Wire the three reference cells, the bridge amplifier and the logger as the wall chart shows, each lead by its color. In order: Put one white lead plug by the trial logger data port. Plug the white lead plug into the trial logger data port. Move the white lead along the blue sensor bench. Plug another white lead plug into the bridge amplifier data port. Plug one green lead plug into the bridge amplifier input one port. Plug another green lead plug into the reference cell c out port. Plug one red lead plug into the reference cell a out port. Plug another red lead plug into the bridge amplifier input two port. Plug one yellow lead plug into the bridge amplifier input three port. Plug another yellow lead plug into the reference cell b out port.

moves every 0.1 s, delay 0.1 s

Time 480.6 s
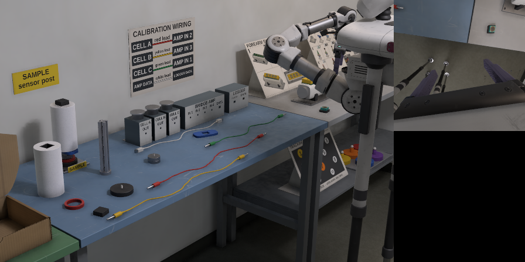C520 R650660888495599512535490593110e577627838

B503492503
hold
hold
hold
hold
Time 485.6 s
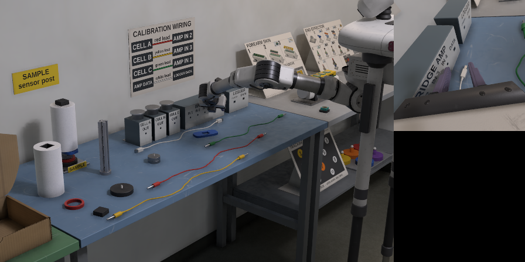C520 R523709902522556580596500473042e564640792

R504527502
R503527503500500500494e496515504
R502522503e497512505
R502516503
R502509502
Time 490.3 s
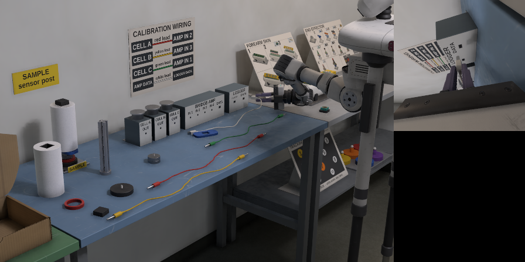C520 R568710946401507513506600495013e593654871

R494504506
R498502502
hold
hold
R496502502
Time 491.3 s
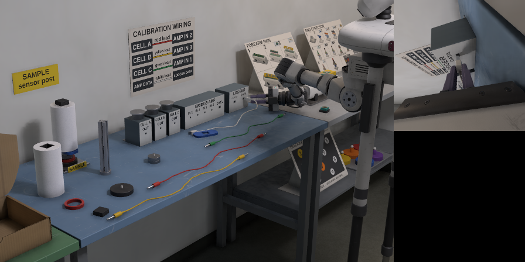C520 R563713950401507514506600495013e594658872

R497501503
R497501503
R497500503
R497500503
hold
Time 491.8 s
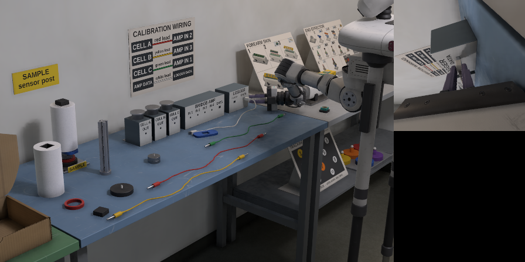C520 R562713952401506514506600495013e594659873

R498500502
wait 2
R496501503501500501500
R494501504
R493501505
R493500506
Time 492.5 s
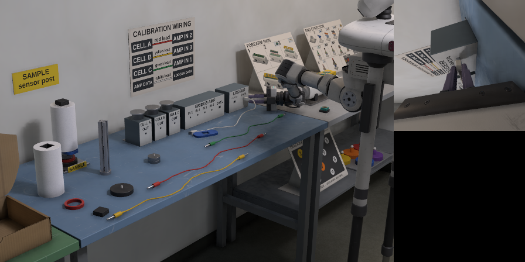C520 R561713952401505513505600495013e595660874

hold
R493500505501502500500
hold
hold
R497500502500502500500
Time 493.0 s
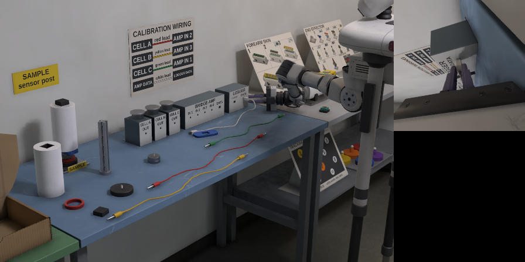C520 R561713953401506512505600496013e596660874

R499499500500502499519
R500499500
hold
hold
hold
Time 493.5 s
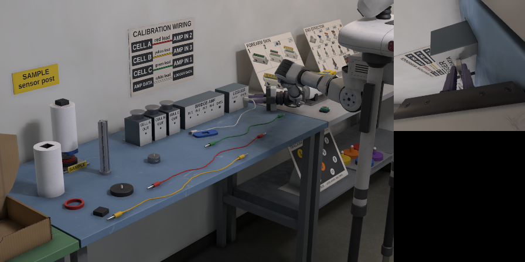C520 R561713953401506513506600495013e595659873

hold
hold
R500501500501499497500
R499501501503498493500
R498501501505497489500
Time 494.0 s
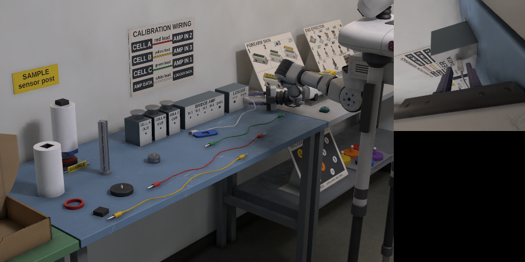C520 R561713953401507514506600496032e594659873

R498502501507497487503
R498502501510497486500e492495493
R499501501512497487500
R499500500513498487500
R499500500514498488500
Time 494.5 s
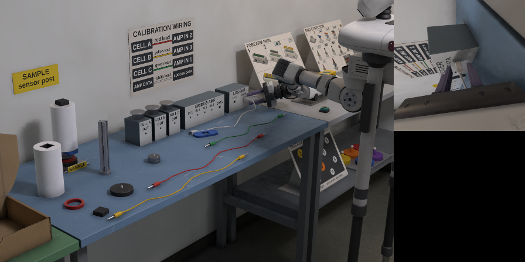C520 R560713953405528511530595512035e591657869

R498499500514497488500
R499500501514497488500
R500500501514498489500
R500501500515498489500
R499500500515498490500
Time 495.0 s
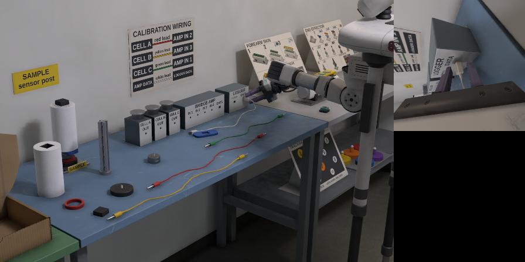C520 R560713954413545517548579537035e584657863

R499500500516498490500
R499500500516498490500e487500483
R499500500515498489500
R499500501515499489500
R499501500515499490496
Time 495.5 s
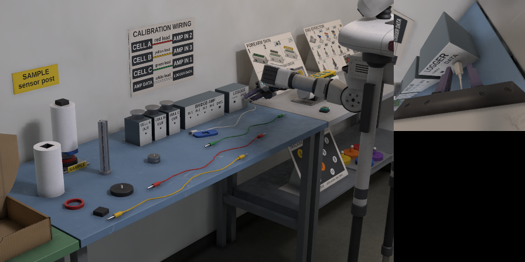C520 R560713954422555528560554559035e577659854

R499500500516499490500
R499500500516499490494
R499500500516499490500
R499500501515499490500
R499500501513500491500
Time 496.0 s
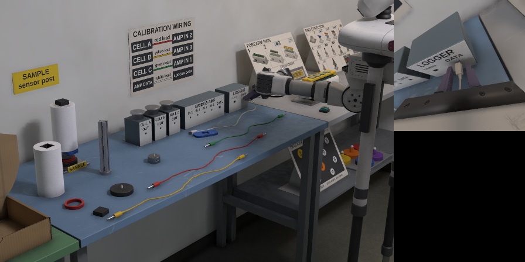C520 R559713954432559544566522572029e570664843

R500500500510500492497
R499500499507500494500
R500500500505500496500
hold
hold
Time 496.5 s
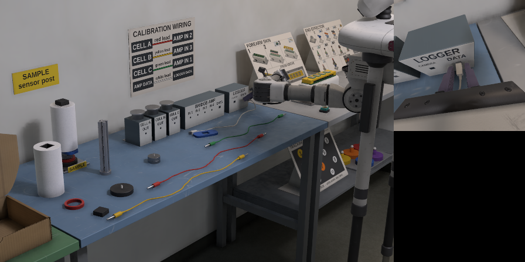C520 R559713954440559554567501574026e567669836

hold
R500499500
R500498500500500500474
hold
hold
hold
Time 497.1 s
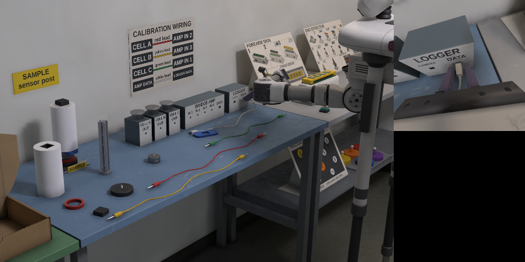C520 R559713954440559554567500574020e567669836

hold
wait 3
R495500504
R491500508
R490500508
hold
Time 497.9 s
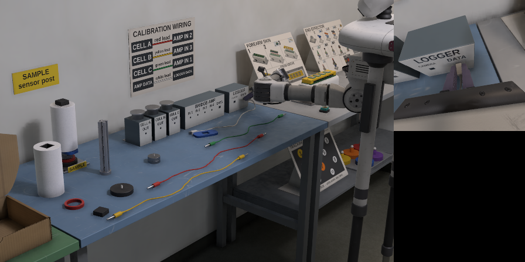C520 R558713954440560553567500574013e567669837

R494500505
hold
R495500505
R497500502
R500500500
hold
R500500500
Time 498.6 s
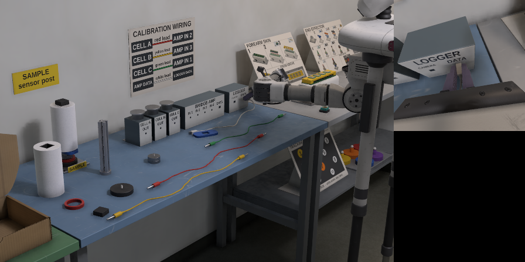C520 R558713955440559554567500574013e567669837

hold
hold
R500500500500500500511
hold
hold
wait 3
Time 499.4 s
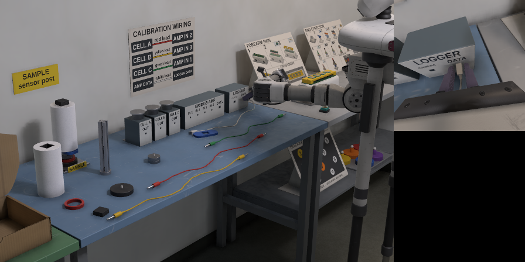C520 R558713955440559554567500574024e567670836

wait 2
R505491496
R510482490500498500500
R515477484500494500500
R517477478500490500500e500485502
R508482471500485500500e500487499
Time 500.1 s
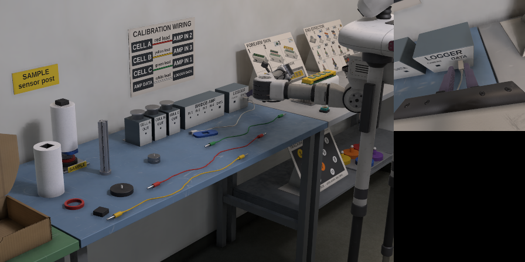C520 R563705949437559551563500578024e567667835

R494488466500482500503e498493495
R479496462500481500500e496496489
R469499460500481500500e494497483
R465502459499481500500
R465501460499481500500
